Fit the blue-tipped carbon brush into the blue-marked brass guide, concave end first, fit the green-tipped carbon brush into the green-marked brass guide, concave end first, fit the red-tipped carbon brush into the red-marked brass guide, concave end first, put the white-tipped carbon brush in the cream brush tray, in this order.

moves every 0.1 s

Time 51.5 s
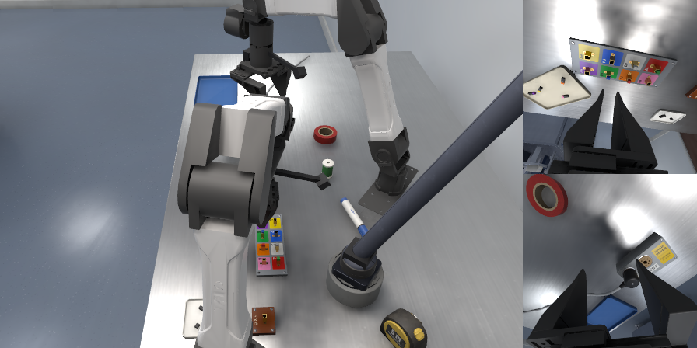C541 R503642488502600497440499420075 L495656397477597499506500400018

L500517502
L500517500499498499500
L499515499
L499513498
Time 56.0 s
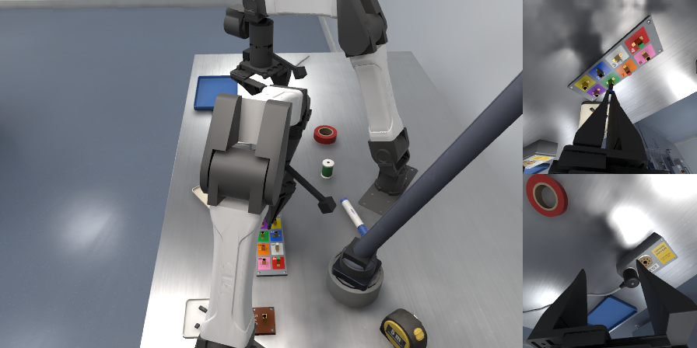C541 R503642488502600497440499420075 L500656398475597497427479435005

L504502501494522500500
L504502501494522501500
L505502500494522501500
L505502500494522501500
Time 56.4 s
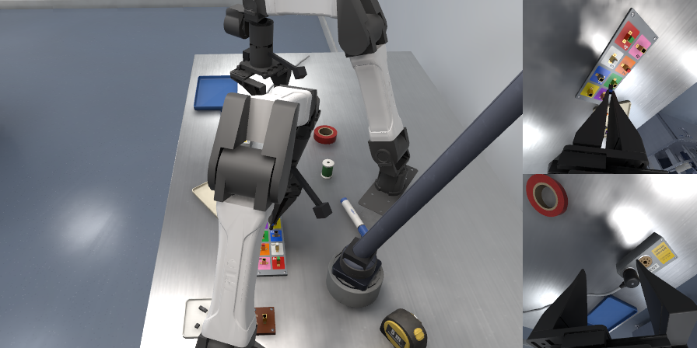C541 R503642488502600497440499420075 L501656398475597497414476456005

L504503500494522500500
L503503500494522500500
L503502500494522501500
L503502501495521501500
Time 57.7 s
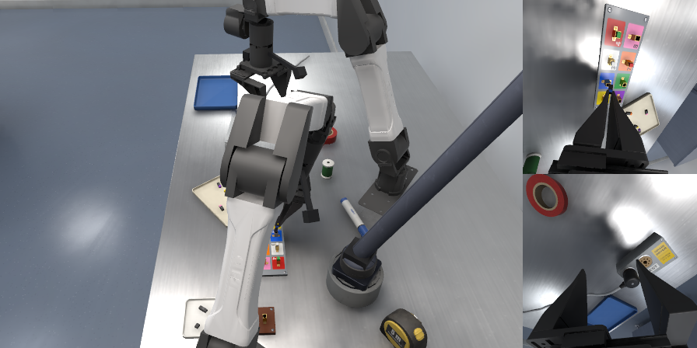C541 R503642488502600497440499420075 L504659399475597498403475497005

L505509502500500499500
L507507505500500498500
L508505506501500498500
L509505508502500497500
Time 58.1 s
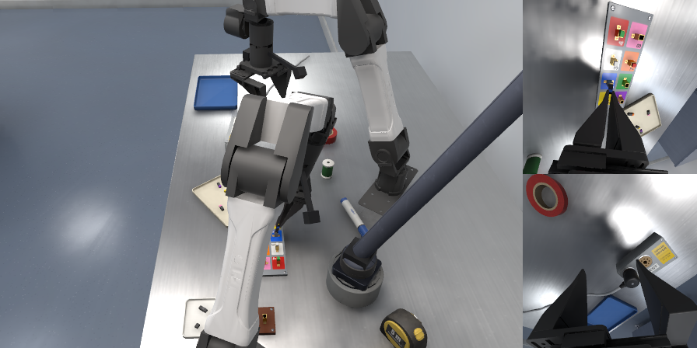C541 R503642488502600497440499420075 L505660400476597499403476497005

L508504508505500495500
L507503509508500492500
L506502509511500489500
L506501509513499487500
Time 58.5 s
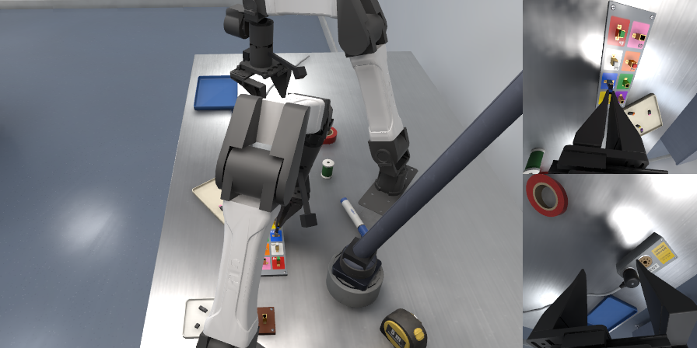C541 R503642488502600497440499420075 L505660400481598504402481496005

L504501508515499485500
L503501506516500484500
L502501503516501483500
L500503500515501485500
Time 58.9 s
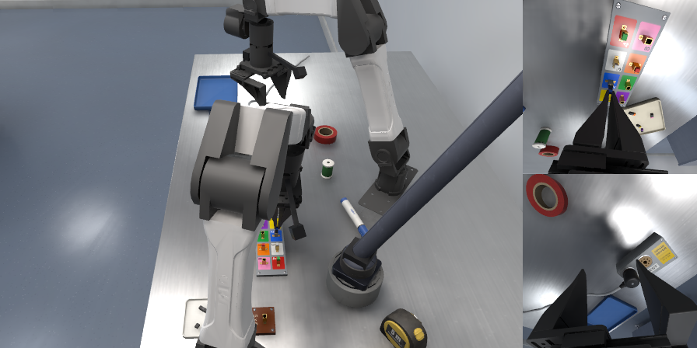C541 R503642488502600497440499420075 L504660399498598521400499494005

L499507498508500490500
L498511495501500496500
L498510495
L498509494
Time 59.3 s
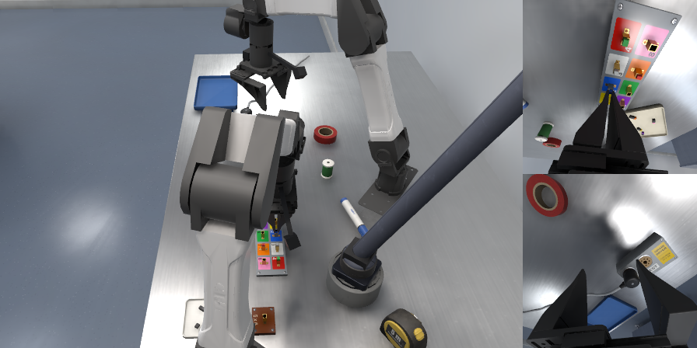C541 R503642488502600497440499420075 L504662399503597525400505494005

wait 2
L499503497498500500500
L500500499500500500513
L500499499
hold
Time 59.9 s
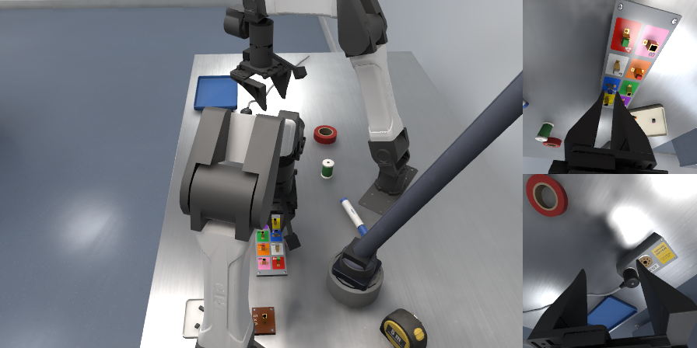C541 R503642488502600497440499420075 L504662399503597526400505494018

hold
L500498499
L500492500
L500486500500501500500
L502487497500504500500
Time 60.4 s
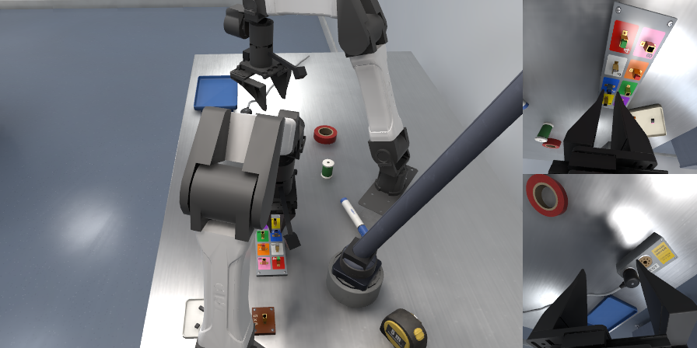C541 R503642488502600497440499420075 L504661398503597524400505494018

L502491495501508499500
L504493495502514499500
L504494494503519499500
L504497492503522499500
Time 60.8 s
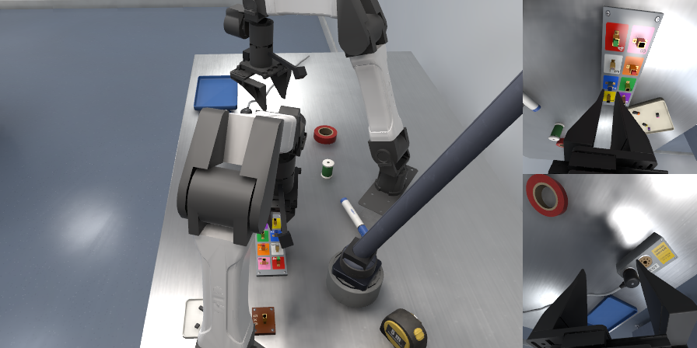C541 R503642488502600497440499420075 L504659397507597525401505509018

L502499490502522499500
L502499490501522499500
L502499489501522499500
L502499487501522499500
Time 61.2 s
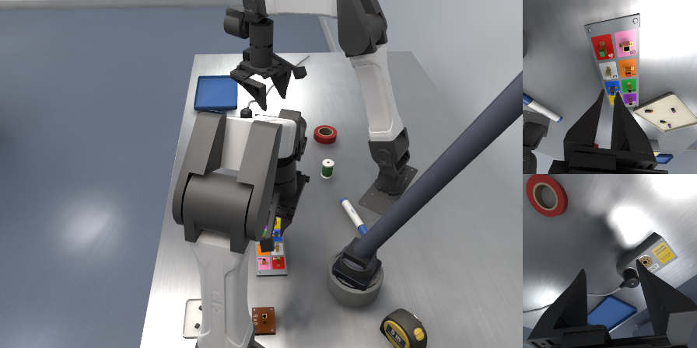C541 R503642488502600497440499420075 L505659394514596523407505536018

L501499485500522500500
L501499486500522500500
L501499486500522499500
L501499486501522499500
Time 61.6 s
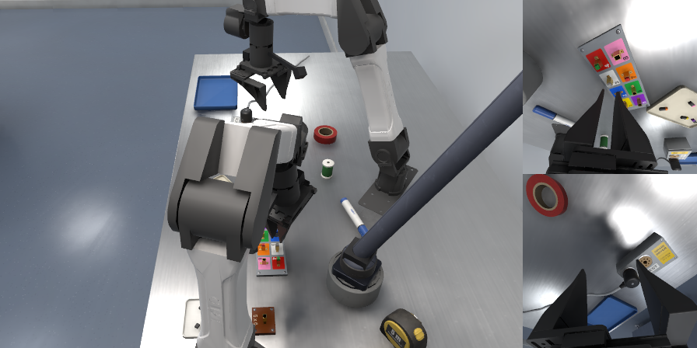C541 R503642488502600497440499420075 L505659390520596519420505560018

L501499486501522499500
L501500486501522499500
L501500486500522499500
L501500486500522500500
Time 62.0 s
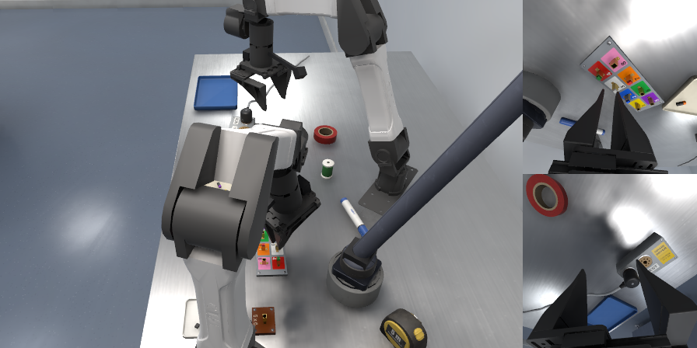C541 R503642488502600497440499420075 L505659386525596514440504580018

L501499486500522500500
L501500486500522499500
L501501486501522499500
L501502487501521499500
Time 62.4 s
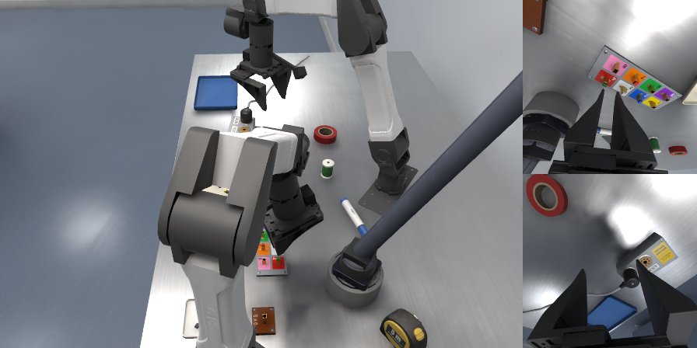C541 R503642488502600497440499420075 L505659383528596508460504592018

L502501488500521499500
L502501493500522499500
L502502496500521499500
L502505497500514500500
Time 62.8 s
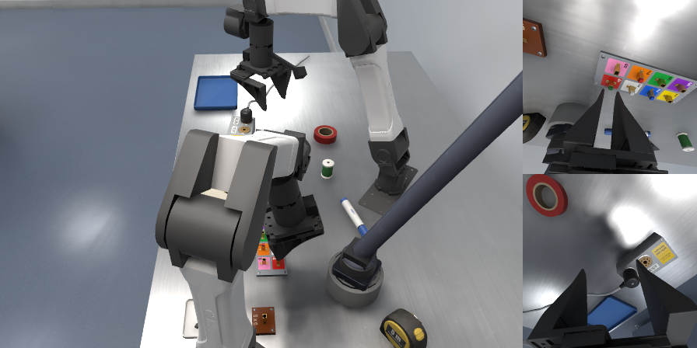C541 R503642488502600497440499420075 L505659380530595501489502599018

L501508496499507500500
L501510496
hold
L501507497
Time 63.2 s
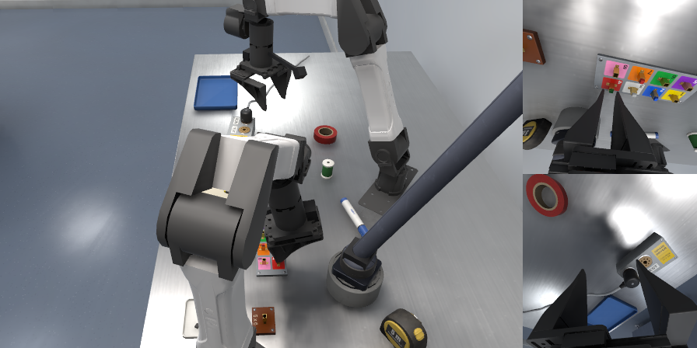C541 R503642488502600497440499420075 L505661380530595500494502600018

L501505498
hold
hold
L501504498499501500491
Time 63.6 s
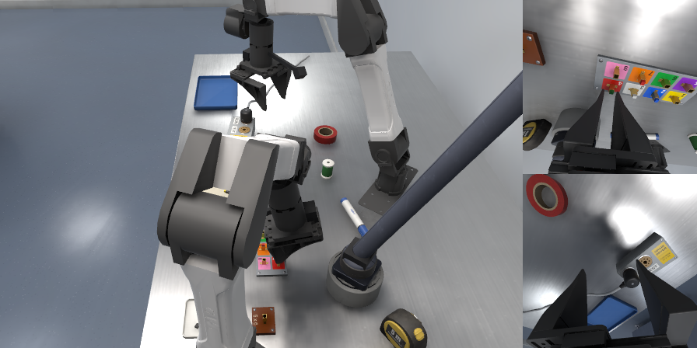C541 R503642488502600497440499420075 L505661380530596500494502600018

hold
hold
hold
hold
L500503498499500499500
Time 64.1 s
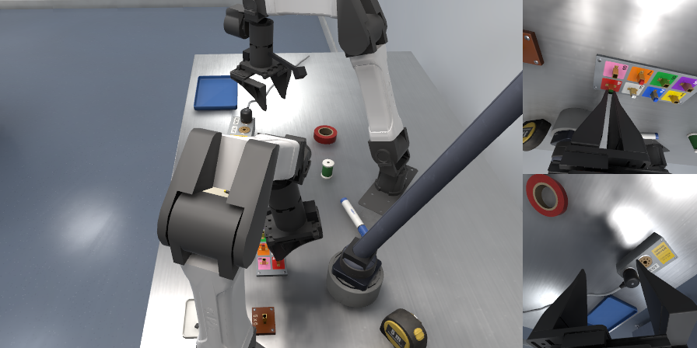C541 R503642488502600497440499420075 L505661380530595500494502600008

L499504499499499498500
L499505498
L498506498498500499500
L498505498498500500500
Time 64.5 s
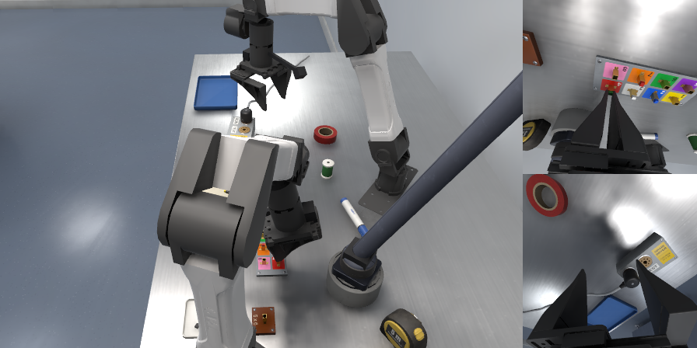C541 R503642488502600497440499420075 L505662380531595500494502600008

L499505497498500500493
hold
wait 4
L500495499500500500500
L500485501501500500500
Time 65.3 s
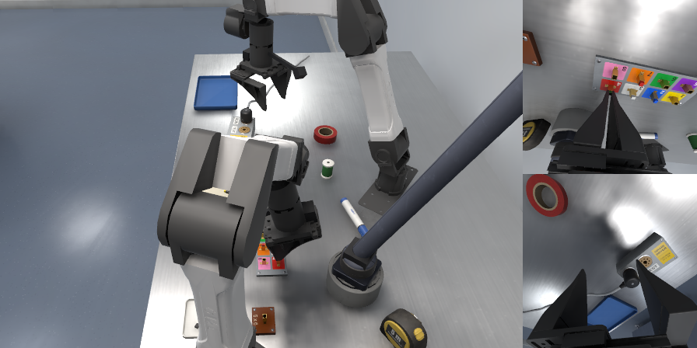C541 R503642488502600497440499420075 L505662381531595501494502600005

L499479502
L499477503
L496483506499500502500
L492491512496500504500
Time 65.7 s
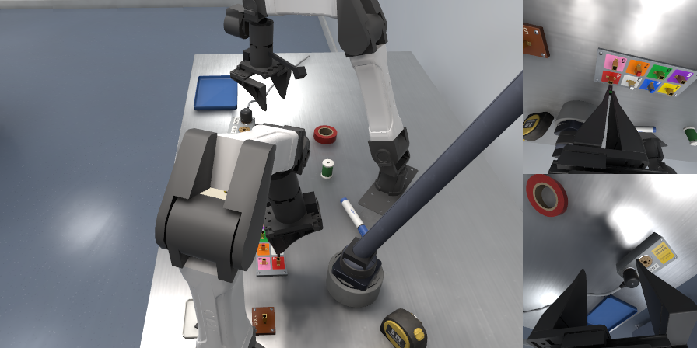C541 R503642488502600497440499420075 L504656381530595500494502600005

L486497523491500507500
L482501532488500510500
L481503535486500512500
L483504532486501512500
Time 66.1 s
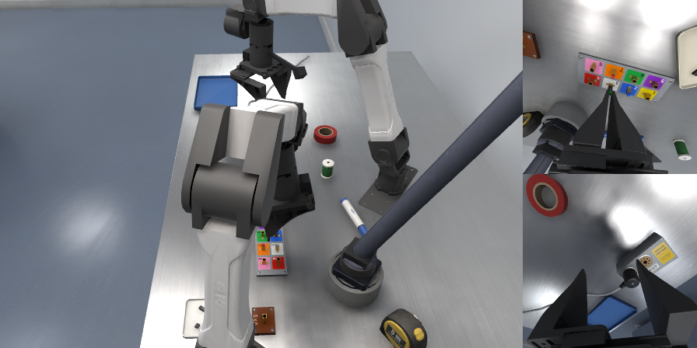C541 R503642488502600497440499420075 L500656389522597489493513599005

L489504522485501512500
L496505513486500511500
L499506508491500508500
L502507507
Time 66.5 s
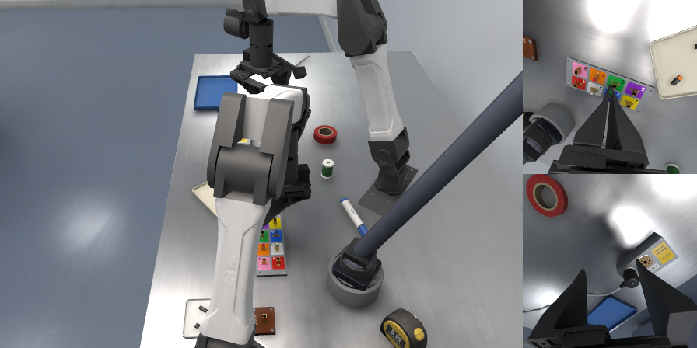C541 R503642488502600497440499420075 L497657397507596472490529595005

L503505505
L502503503500500501500
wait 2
L501500497499500500500
L501498495
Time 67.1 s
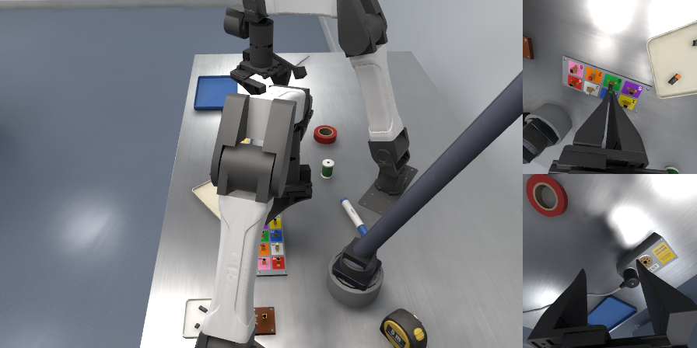C541 R503642488502600497440499420075 L497658398507596471490529595005

L501498493
L501498493
hold
L501495498
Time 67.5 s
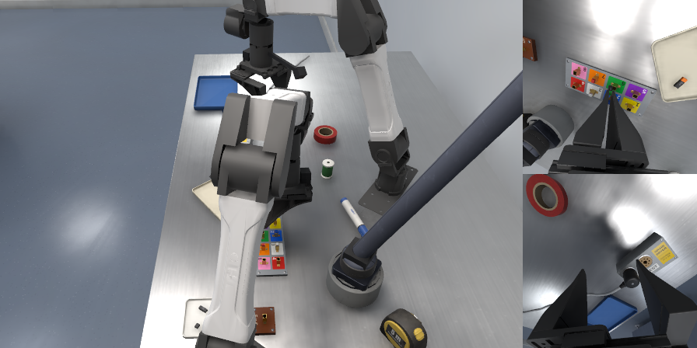C541 R503642488502600497440499420075 L497659397506595469490531595005

hold
hold
L502500502
L502503505501500499500
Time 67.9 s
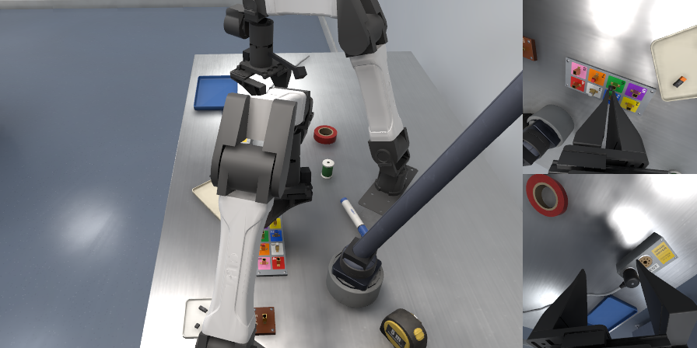C541 R503642488502600497440499420075 L497658397506595470490531595005

L503506503
L504508502500501499500
L504508504500500499500
L506507505501500499500
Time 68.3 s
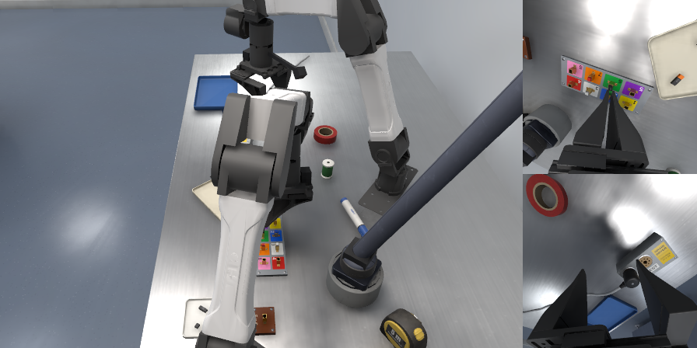C541 R503642488502600497440499420075 L498660398507595471490529595005

L507505507501500498500
L508504508503501497500
L508503509506501495500
L506503509510500492500
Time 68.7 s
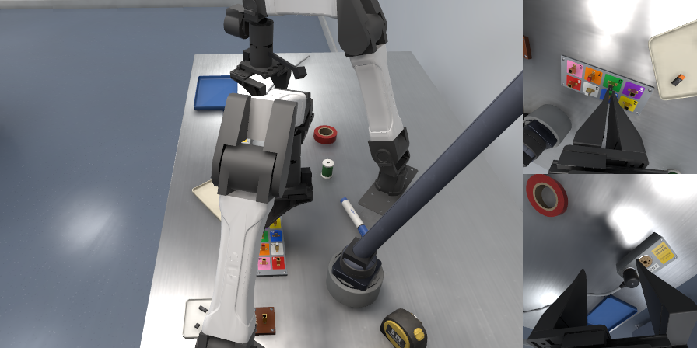C541 R503642488502600497440499420075 L498660398508596472490528595005

L505501509512500490500
L506500509514501488500
L505500508516501486500
L504500506518501485500
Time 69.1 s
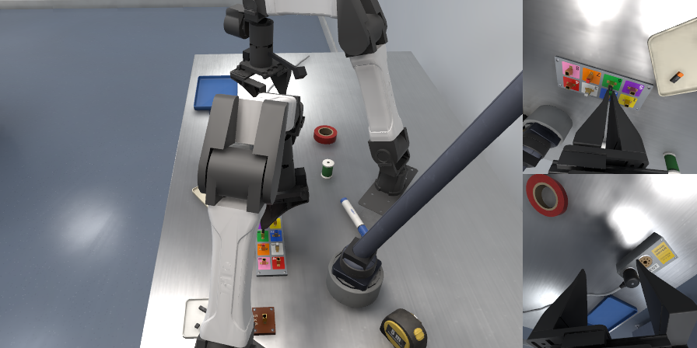C541 R503642488502600497440499420075 L497660398519597486493516598005

L503501503519501485500
L501502501517501486500
L500506498510501491500
L499510496503500496500
